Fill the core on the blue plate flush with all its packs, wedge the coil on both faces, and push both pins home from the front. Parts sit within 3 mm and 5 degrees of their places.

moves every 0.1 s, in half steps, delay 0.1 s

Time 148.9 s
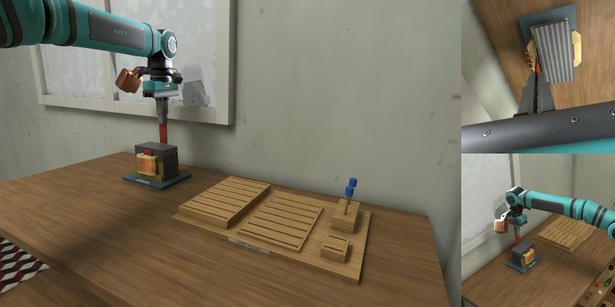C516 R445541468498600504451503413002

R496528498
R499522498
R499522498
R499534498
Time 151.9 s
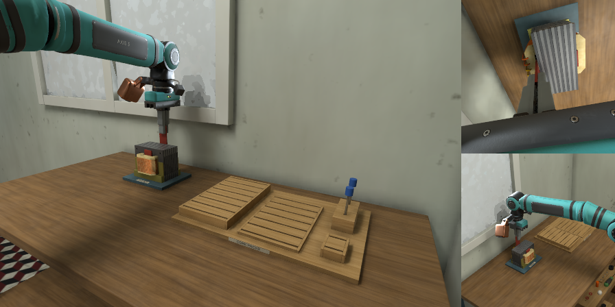C516 R446548468496600503451501413002

R499514498
R499508498
hold
hold
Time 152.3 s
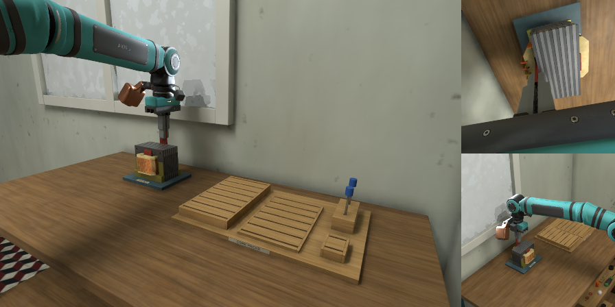C516 R446552468496600503451501413002

hold
R499504498
R499512498
R499520498
R499520498
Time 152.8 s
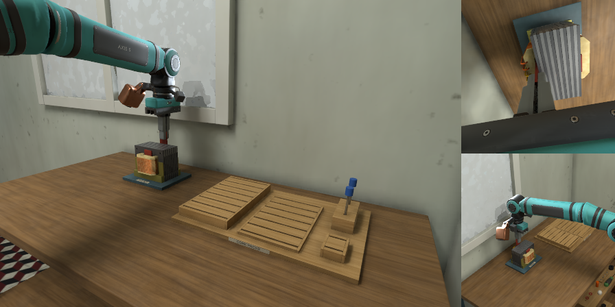C516 R446553468496600503451501413002

hold
R499502498500500500514
hold
hold
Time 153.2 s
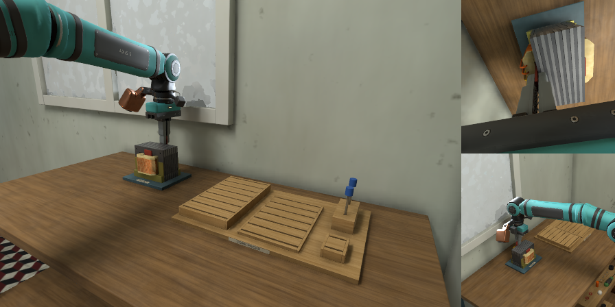C516 R446556468496600503451500413015

hold
hold
hold
hold
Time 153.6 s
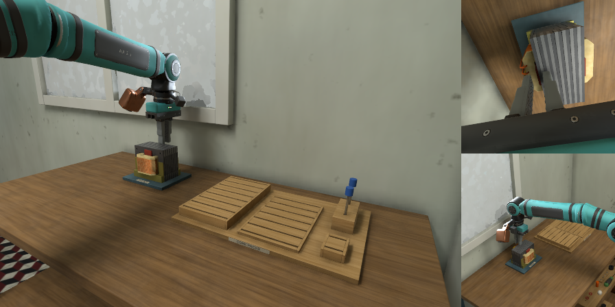C516 R446556468496600503451500413016

R498490501499500498500
R498484504498500497484
R500490510497500495500
R501504512495500493500
R500514510
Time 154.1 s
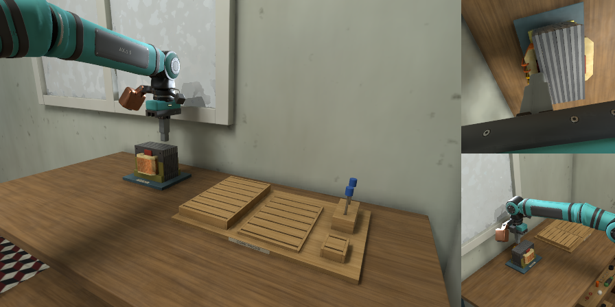C516 R446554469498600501451500413000

R499516506
R498514501
R499512498
R499508498
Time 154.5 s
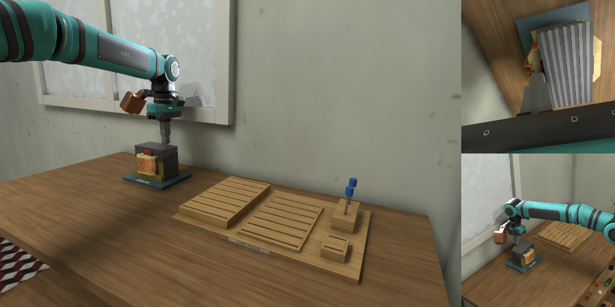C516 R447557470500600500451500413000

hold
hold
R499484498
R503470493
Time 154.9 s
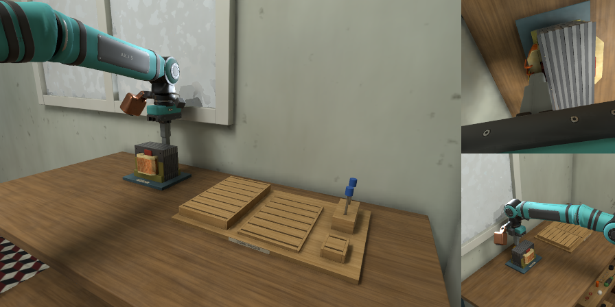C516 R447558470500600500451500413000

R529460475500500497500
R560464453499500496500
R586476434
R599486425497500495534
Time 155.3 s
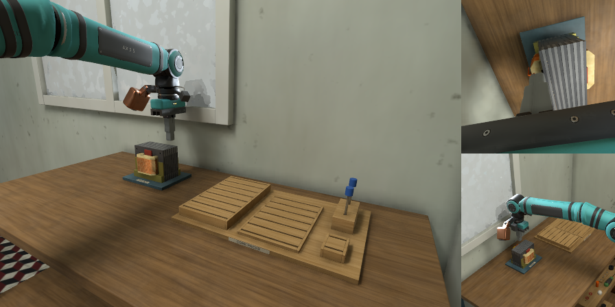C516 R454553465501600500451500413000

R602494423497500495500
R602498423495500493500
R602498423
R602496423498500494500
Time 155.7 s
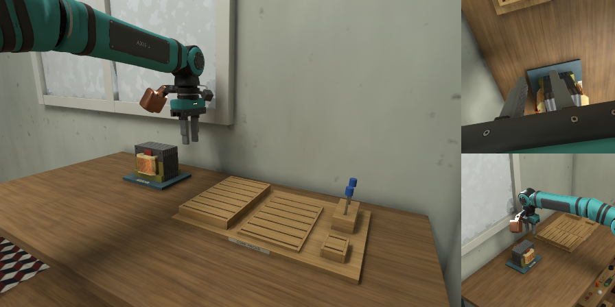C516 R472552452503600498451500413034

R604496422498500494500
R604496422495500493500
R602498423
R602498423497502495500
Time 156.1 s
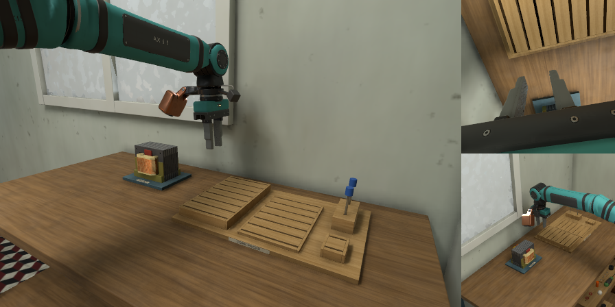C516 R491552438506600497452500413034

R602498423497502495500
R604496422497500492500
R602496423497500492500
R602496423495500493500
